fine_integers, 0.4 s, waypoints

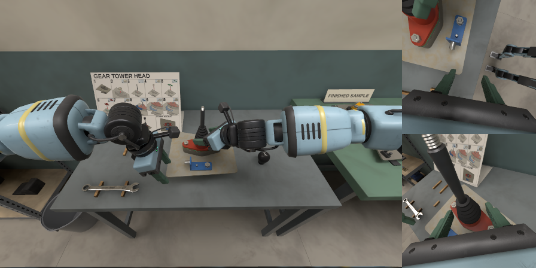R 572 -13 928, 55 57 -61, 71 -71 -1, 74. L 435 111 915, 2 -26 -96, -100 -5 -1, 60. Base. Head 0 46. Camera 185 0 1336, 70 0 -72, 0 -100 0
57208,-1262,92826,-23534,-9673,-11459,7356,43500,11096,91508,21385,-20286,2955,6009,0,0,0,-10,7989

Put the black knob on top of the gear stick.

53825,-6597,93573,-24213,-9605,-10668,6956,43478,11076,91520,21387,-20289,2954,6009,-9,9,0,-7,7989
